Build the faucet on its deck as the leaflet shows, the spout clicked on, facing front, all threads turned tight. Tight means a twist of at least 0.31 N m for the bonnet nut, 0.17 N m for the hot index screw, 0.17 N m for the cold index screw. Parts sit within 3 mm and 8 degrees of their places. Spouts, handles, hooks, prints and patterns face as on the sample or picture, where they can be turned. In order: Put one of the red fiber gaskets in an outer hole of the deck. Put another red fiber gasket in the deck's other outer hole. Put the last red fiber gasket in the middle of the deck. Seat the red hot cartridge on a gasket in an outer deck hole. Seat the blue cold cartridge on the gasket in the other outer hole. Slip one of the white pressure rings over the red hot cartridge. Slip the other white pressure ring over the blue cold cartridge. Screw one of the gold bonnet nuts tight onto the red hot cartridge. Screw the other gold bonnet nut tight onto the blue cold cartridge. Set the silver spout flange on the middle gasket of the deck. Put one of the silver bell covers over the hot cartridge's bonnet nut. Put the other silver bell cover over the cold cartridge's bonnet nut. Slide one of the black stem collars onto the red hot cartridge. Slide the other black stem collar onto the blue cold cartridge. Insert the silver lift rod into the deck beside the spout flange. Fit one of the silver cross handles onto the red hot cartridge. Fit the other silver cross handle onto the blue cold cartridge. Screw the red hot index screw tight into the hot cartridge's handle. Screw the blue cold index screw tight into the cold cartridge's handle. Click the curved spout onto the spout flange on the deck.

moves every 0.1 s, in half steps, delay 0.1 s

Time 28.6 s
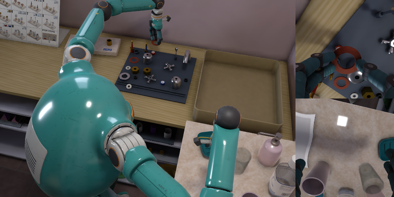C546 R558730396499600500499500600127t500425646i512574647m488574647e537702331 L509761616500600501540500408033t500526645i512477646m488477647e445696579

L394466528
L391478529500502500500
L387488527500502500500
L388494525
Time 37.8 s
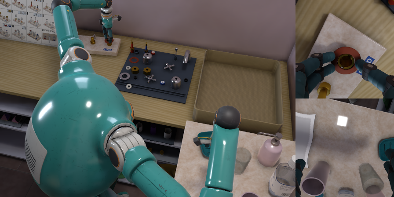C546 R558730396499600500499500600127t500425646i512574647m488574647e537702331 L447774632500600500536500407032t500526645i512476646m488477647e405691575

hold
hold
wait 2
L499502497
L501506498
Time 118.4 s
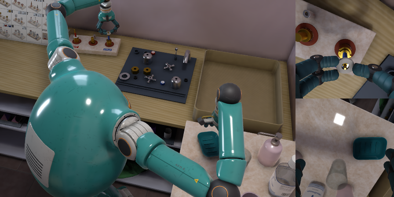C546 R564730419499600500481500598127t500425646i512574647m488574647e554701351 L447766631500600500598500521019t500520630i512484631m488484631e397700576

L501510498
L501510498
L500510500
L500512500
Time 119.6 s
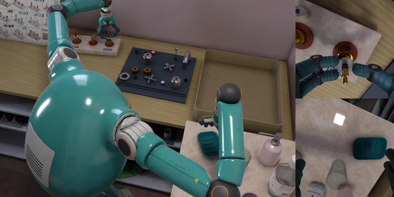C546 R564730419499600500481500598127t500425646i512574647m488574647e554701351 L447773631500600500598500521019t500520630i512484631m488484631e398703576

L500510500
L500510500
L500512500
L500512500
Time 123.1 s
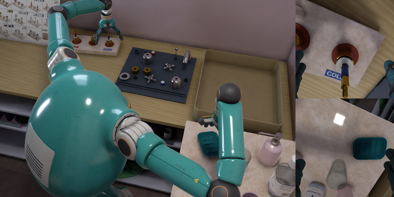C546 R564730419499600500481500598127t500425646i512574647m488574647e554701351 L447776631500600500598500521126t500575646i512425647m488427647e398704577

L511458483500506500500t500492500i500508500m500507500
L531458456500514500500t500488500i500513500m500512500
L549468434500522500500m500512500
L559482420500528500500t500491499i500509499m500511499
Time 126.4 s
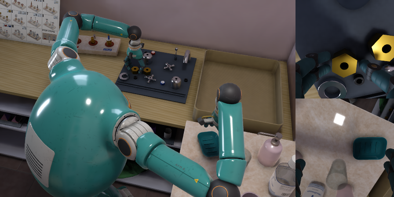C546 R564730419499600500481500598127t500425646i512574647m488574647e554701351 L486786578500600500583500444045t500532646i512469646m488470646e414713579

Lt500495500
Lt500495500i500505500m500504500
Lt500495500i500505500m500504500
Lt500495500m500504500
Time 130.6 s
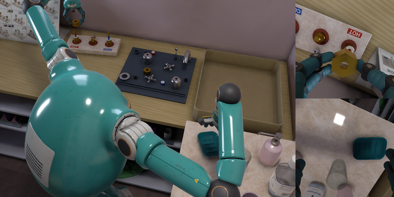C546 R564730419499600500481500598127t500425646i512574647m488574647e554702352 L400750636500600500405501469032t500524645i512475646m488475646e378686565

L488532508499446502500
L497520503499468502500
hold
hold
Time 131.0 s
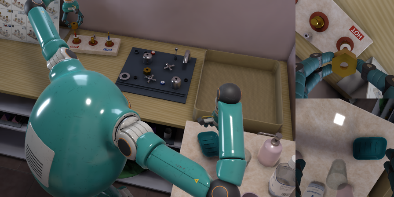C546 R564730419499600500481500598127t500425646i512574647m488574647e554702352 L398755637500600500416500445032t500524645i512475646m488475646e378688566

Lt500482494i500516495m500516495
L501502498500500500500
L497512497
L494524498
L496530498
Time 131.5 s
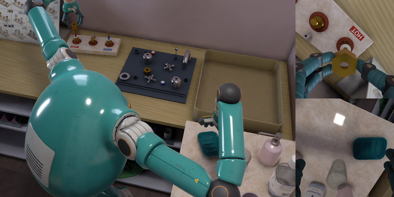C546 R564730419499600500481500598127t500425646i512574647m488574647e554702352 L398757637500600500416500446032t500524645i512476646m488475646e378688566

L500532500501500498500
L500530500
L501524498
L500512500
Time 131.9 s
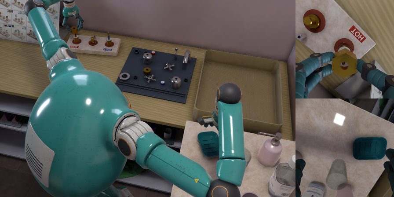C546 R564730419499600500481500598127t500425646i512574647m488574647e554702352 L398763637500600500416501446032t500524645i512476646m488475646e378690566

L500504500
hold
hold
hold
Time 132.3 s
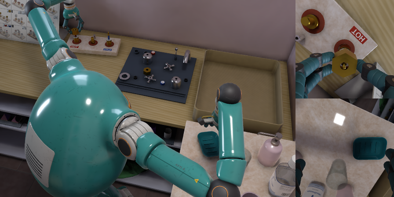C546 R564730419499600500481500598127t500425646i512574647m488574647e554702352 L398764637500600500416501446032t500524645i512476646m488475646e378690566

L499498502
L499500502
L501504503
L500508500
L500510500
L500510500
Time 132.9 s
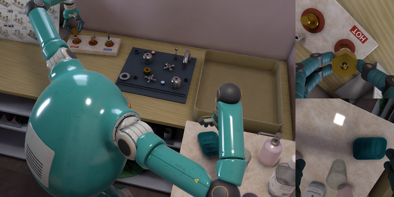C546 R564730419499600500481500598127t500425646i512574647m488574647e554702352 L398765637500600500416501446032t500524645i512476646m488475646e379691567

L500510500
L500510500
L500510500
L500510500
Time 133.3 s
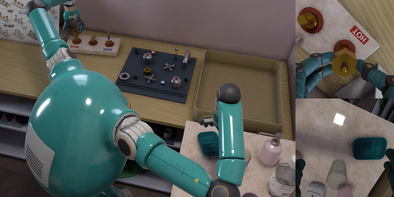C546 R564730419499600500481500598127t500425646i512574647m488574647e554702352 L398768637500600500416501446032t500524645i512476646m488475646e379692567

L500510500
L500510500
L500510500
L500508500
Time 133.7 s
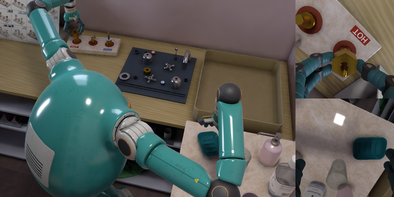C546 R564730419499600500481500598127t500425646i512574647m488574647e554702352 L398770637500600500416501446032t500524645i512476646m488475646e379692567

L500508500
L500510500
L500510500
L500510500
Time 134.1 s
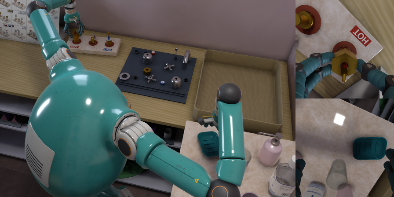C546 R564730419499600500481500598127t500425646i512574647m488574647e554702352 L398772637500600500416500446032t500524645i512476646m488475646e379693568

L500510500
L500510500
L500508500
L500512500
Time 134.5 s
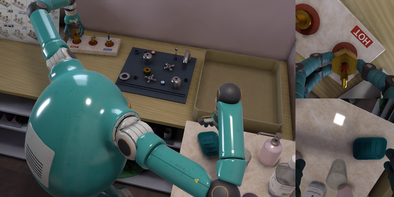C546 R564730419499600500481500598127t500425646i512574647m488574647e554702352 L398774637500600501416501446032t500524645i512476646m488475646e379694568

hold
L500500500
hold
hold
hold
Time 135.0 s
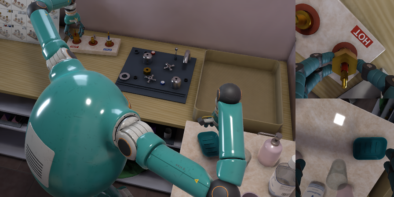C546 R564730419499600500481500598127t500425646i512574647m488574647e554702352 L398773637500600500416501446032t500524645i512476646m488475646e379694568

hold
hold
L500502500500532500500
L500502500500568500500t500485496i500513497m500514496
L500502500500592500500m500513496
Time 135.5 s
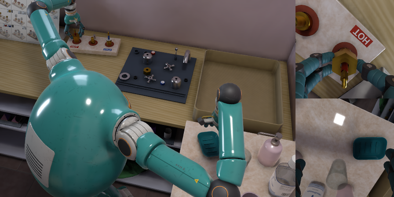C546 R564730419499600500481500598127t500425646i512574647m488574647e554702352 L398774637500600500408500460032t500524645i512476646m488476646e379694568

L498502499500604500500
L498502499500612500500t500483495i500515496m500515495
L498502499502614501500t500482494
L498502499503614499500
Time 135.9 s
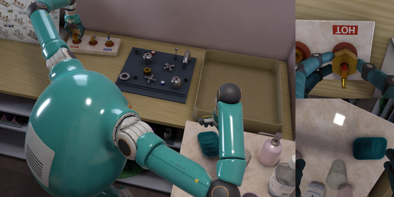C546 R564730419499600500481500598127t500425646i512574647m488574647e554702352 L398773637500600500403500526032t500524645i512476646m488475646e380694568

L498502499500612500500i500515495
L497502501500612500500
L497502501500614500500
L497502501502614501500
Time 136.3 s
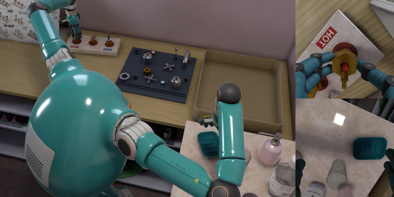C546 R564730419499600500481500598127t500425646i512574647m488574647e554702352 L398774637500600500465500594032t500524645i512476646m488475646e379695568

L497502501502614501500
L497502501500612500500
L496502500500612500500
L496502500501614498500
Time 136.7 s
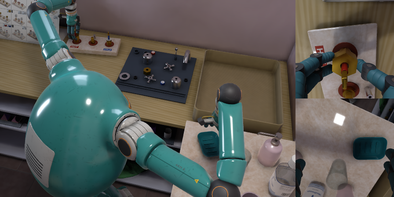C546 R564730419499600500481500598127t500425646i512574647m488574647e554702352 L398774637500600500547500588032t500525645i512476646m488476646e379695568

L497502501501614498500
L497502501502612501500
L497502501502612501500
L497502503502614501500
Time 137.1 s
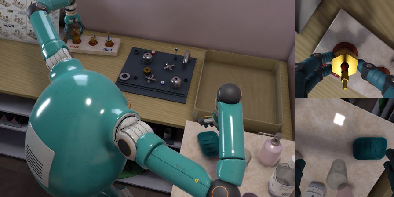C546 R564730419499600500481500598127t500425646i512574647m488574647e554702352 L398774637500600500597500524032t500525645i512476646m488476646e379695568

L497502503500614500500e504496500
L497502501500614500500
L497502501501612498500
L497502501503612499500
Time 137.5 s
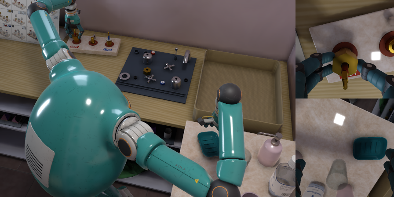C546 R564730419499600500481500598127t500425646i512574647m488574647e554702352 L398774637500600500582500443032t500525645i512476646m488476646e379695568

L499502502502610501500
L499502502502600501500
L499502502500582500500
L499502502500548500500
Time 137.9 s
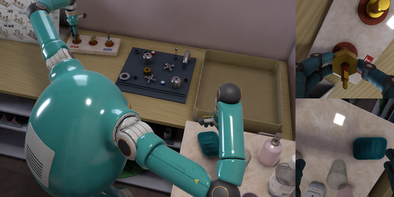C546 R564730419499600500481500598127t500425646i512574647m488574647e554702352 L398774637500600501519501402032t500525645i512476646m488476646e379695568

hold
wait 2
Lt500490497i500507498m500508498
L497502501500498500500t500500501i500501500m500501500
L497502501500496500500t500501500i500499500m500499500
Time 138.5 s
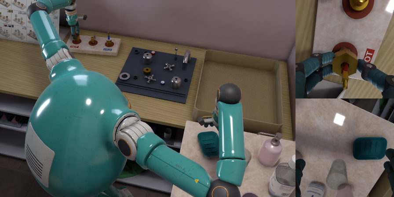C546 R564730419499600500481500598127t500425646i512574647m488574647e554702352 L398774637500600500506500400032t500525645i512476646m488476646e379695568

L500502500500492500500t500502500i500497500m500497500
L500502500500468500500t500503499i500496500m500496500
L500500500500438500500t500506499i500494500m500494500
L500500500500412500500
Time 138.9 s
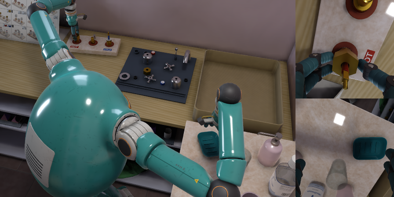C546 R563730419499600500481500598127t500425646i512574647m488574647e554702352 L398774637500600500517500401038t500528646i512473646m488473646e379695568

L502500501500396500500t500503500
L500500500500390500500
L500500500500388500500
L500500500500388500500
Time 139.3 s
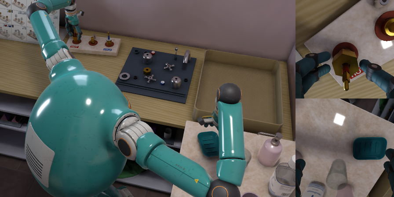C546 R564730419499600500481500598127t500425646i512574647m488574647e554702352 L398774637500600501578500437047t500533645i512469646m488469646e379695568

L502500501498388499500
L500500500497388501500
L500500500497388501500
L500500500500388500500
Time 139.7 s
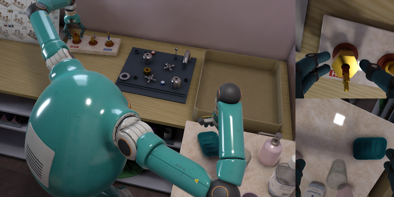C546 R564730419499600500481500598127t500425646i512574647m488574647e554702352 L398774637500600500596500526047t500533645i512469646m488469646e379695568

L500500500500388500500
L500500500499388502500
L500500500499388502500
L501500498500388500500
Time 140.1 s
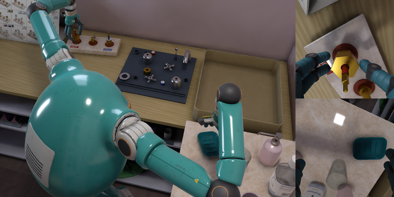C546 R564730419499600500481500598127t500425646i512574647m488574647e554702352 L398774637500600500545500589047t500533645i512469646m488469646e379695568

L500500500500388500500
L500500500498386499500
L500500500498386499500
L500500500500388500500
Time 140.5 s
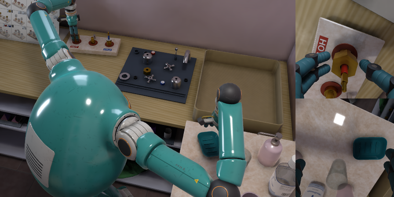C546 R564730419499600500481500598127t500425646i512574647m488574647e554702352 L398774637500600500463500593047t500533645i512469646m488469646e379695568

L500500500500388500500
L500500500497388501500
L500500500497388501500
L500500500500388500500
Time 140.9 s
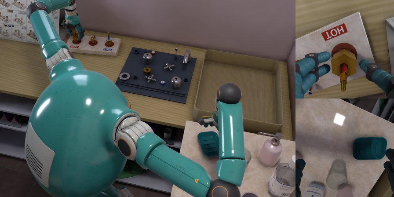C546 R564730419499600500481500598127t500425646i512574647m488574647e554702352 L398774637500600500406500535047t500533645i512469646m488469646e379695568

L500500500500390500500t500496500i500504500m500503500e503490499
L500500500500402500500t500495500m500504500
L502498501500420500500i500504500
L499502497498452499500t500495500i500504500m500504500
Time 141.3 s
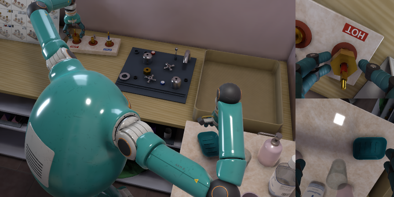C546 R564730419499600500481500598127t500425646i512574647m488574647e554701351 L398774637500600501408500460041t500529645i512472646m488471646e379694568

Lt500495500i500504500m500504500
L500500500500498500500t500495500i500504500
Lt500499500i500501500m500499500
Lt500494498i500505499m500504499
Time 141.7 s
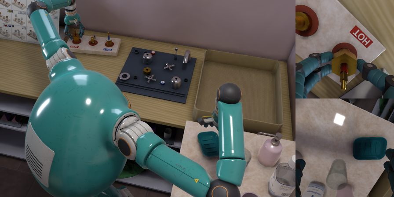C546 R564730419499600500481500598127t500425646i512574647m488574647e554701351 L398774637500600500415500448035t500526646i512474647m488473646e379694568

Lt500488496i500509498m500509498
L500500500500506500500t500484494i500513496m500512497
L500500500500532500500
L500500500500564500500t500484494i500513496m500512497
L499500502502590501500t500484495
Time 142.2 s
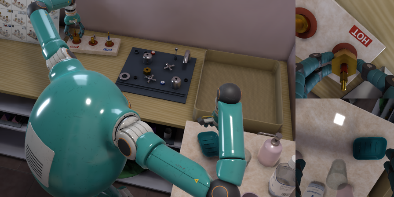C546 R564730419499600500481500598127t500425646i512574647m488574647e554701351 L398774637500600500407500462032t500524645i512475646m488475646e379694568

L499500502502606501500
L500500500500612500500
L500500500500614500500
L502500501500614500500
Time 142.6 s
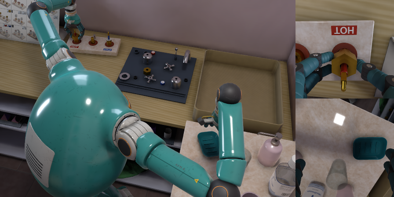C546 R564730419499600500481500598127t500425646i512574647m488574647e554701351 L398774637500600500408500539032t500524645i512475646m488475646e379695568

L502500501502612501500
L500500500503612499500
L500500500501614498500
L500500500500614500500
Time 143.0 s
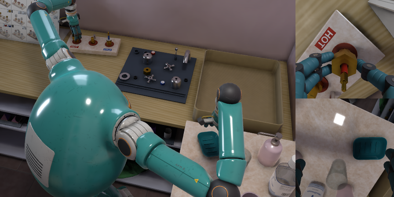C546 R564730419499600500481500598127t500425646i512574647m488574647e554701351 L398774637500600501468499595032t500524645i512475646m488475646e379695568

L502500501502612501500
L502500501502612501500
L500500500500614500500
L501500498501614498500
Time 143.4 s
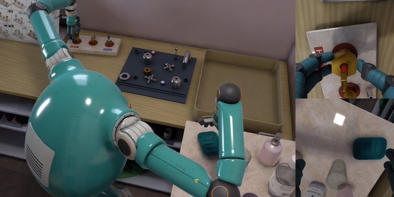C546 R564730419499600500481500598127t500425646i512574647m488574647e554701351 L398774637500600500549500587032t500524645i512475646m488475646e379696568

L501500498501612498500
L501500498502612501500
L500500500502614501500
L500500500501614498500e503494499
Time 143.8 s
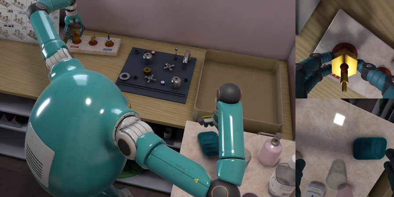C546 R563730419499600500481500598127t500425646i512574647m488574647e554701351 L398774637500600501598500521032t500524645i512475646m488475646e379696568

L498500499501612498500
L499500497500612500500
L498500499500614500500
L498500499500614500500
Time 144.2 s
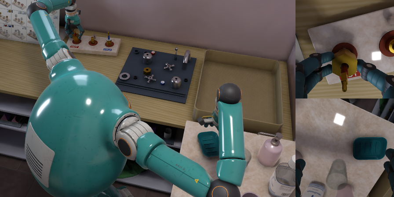C546 R564730419499600500481500598127t500425646i512574647m488574647e554702352 L398774637500600500581500441032t500524645i512475646m488475646e379695568

L498500499501610498500
L498500499501598498500
L498500499500582500500
L498500499500548500500
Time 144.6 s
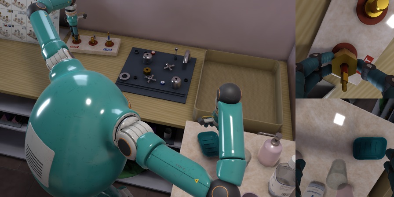C546 R564730419499600500481500598127t500425646i512574647m488574647e554702352 L398774637500600500517500401032t500524645i512475646m488475646e379695568

L498500499500516500500
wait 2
Lt500492498i500506499m500506499
L500500500500498500500t500501500i500501500m500501500
L500500500500496500500t500502500i500499500m500499500
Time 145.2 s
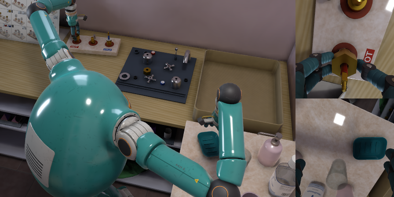C546 R564730419499600500481500598127t500425646i512574647m488574647e554702352 L398774637500600500503500400033t500525645i512475646m488475646e379695568

L498500499500492500500t500503500i500497500m500497500
L500500500500468500500t500503500i500496500m500496500
L500500500500438500500t500505500i500495500m500495500
L503500499498412499500t500505500i500497500m500497500
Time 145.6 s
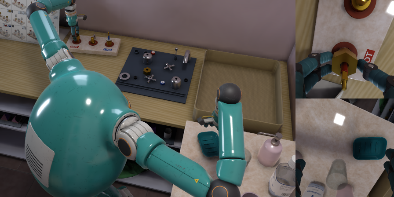C546 R563730419499600500481500598127t500425646i512574647m488574647e554702352 L398774637500600501521501402040t500528645i512471646m488471646e379695568

L502500501498396499500i500498500
L502500501500388500500m500499500
L502500501499388502500
L500500500499388502500
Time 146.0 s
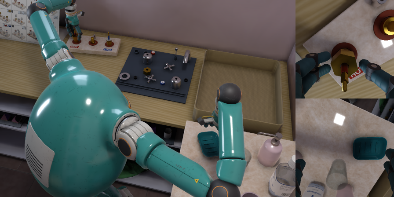C546 R564730419499600500481500598127t500425646i512574647m488574647e554702352 L398774637500600501583500445046t500532645i512469646m488469646e379695568

L502500501500386500500
L499500502500386500500
L499500502498386499500
L500500500498388499500
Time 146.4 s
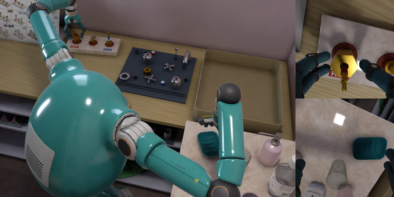C546 R564730419499600500481500598127t500425646i512574647m488574647e554702352 L398774637500600500597500526047t500533645i512469646m488469646e379696568

L500500500500388500500
L500500500499386502500
L499500502499386502500
L499500502500388500500
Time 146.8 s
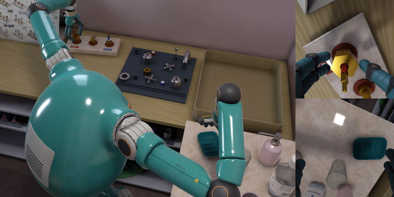C546 R564730419499600500481500598127t500425646i512574647m488574647e554702352 L398774637500600500545500589047t500533645i512469646m488469646e379696568

L500500500500388500500
L498500499498386499500
L500500500498386499500e506494502
L500500500499386502500
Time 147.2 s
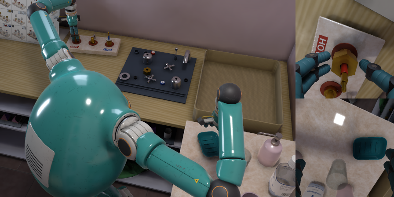C546 R564730419499600500481500598127t500425646i512574647m488574647e554702352 L398774637500600500463500593047t500533645i512469646m488469646e379695568

L500498500499388502500
L498500499498388499500
L498500499498386499500
L500500500500386500500
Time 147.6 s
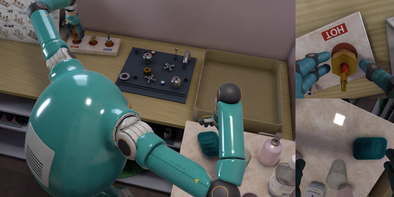C546 R564730419499600500481500598127t500425646i512574647m488574647e554702352 L398774637500600500406500534047t500533645i512469646m488469646e380694568

L501500498500390500500t500496500i500504500m500504500
L501500498500402500500t500495500i500505500
L500500500498418499500t500495500m500504500
L500500500498452499500t500495500i500505500m500504500
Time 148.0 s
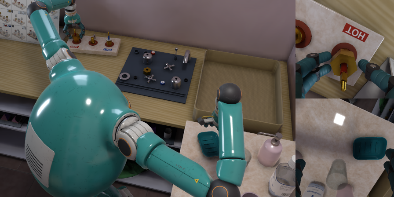C546 R564730419499600500481500598127t500425646i512574647m488574647e554702352 L398774637500600501409500459040t500529645i512472646m488472646e379694568

L500500500500484500500t500495500i500499500m500504500
Lt500495500i500499500m500504500
Lt500499500i500501500m500500501
Lt500494498i500507499m500505499
